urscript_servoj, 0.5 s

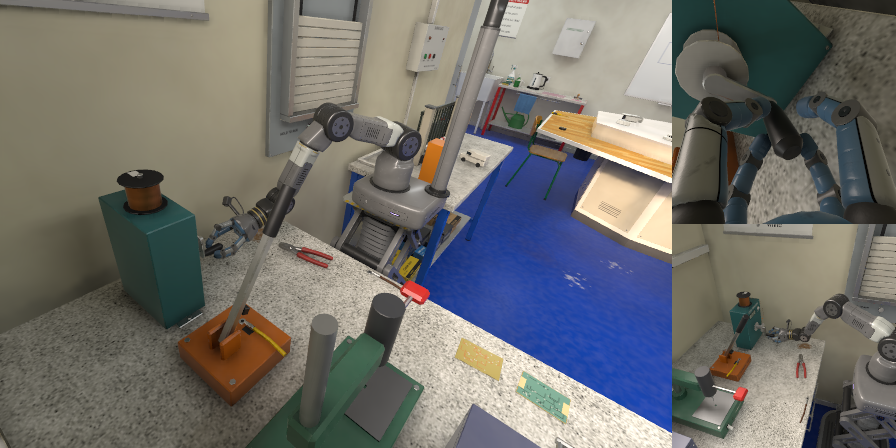R joints 23 68 86 -21 -46 -163, 616 -193 71, 93 -13 -34, -31 17 -93, 33, tips 0 -23 123, 22 0 124, 0 23 123, -24 0 124. Torso joints 236. Camera 1046 430 642, -72 -44 -53, -59 80 13
servoj([0.4056, 1.1889, 1.5007, -0.3589, -0.7982, -2.8529])
rq_move(189)
set_thumb([0.000, -0.023, 0.123])
set_index([0.022, 0.000, 0.124])
set_middle([0.000, 0.023, 0.123])
set_ring([-0.024, 0.000, 0.124])
set_torso([0.236])

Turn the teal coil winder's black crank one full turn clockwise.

rq_move(228)
set_thumb([0.000, -0.015, 0.123])
set_index([0.010, 0.000, 0.124])
set_middle([0.000, 0.012, 0.124])
set_ring([-0.018, 0.000, 0.123])
